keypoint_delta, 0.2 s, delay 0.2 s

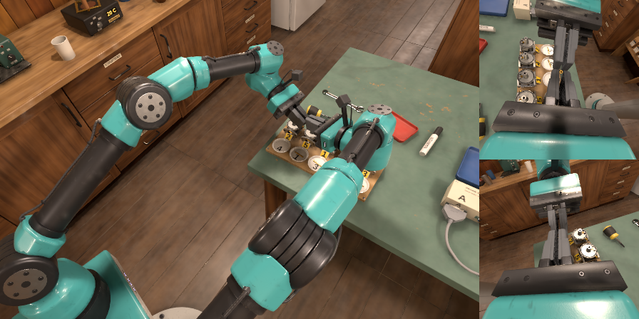R 146 660 603, -64 23 74, 76 0 65, 4. L 123 676 630, 60 39 -70, -76 -1 -65, 6. Camera 1692, -7 80 59, 100 9 0

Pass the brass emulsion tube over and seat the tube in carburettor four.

R500500500489500491511500509 L500500500504500504496500497
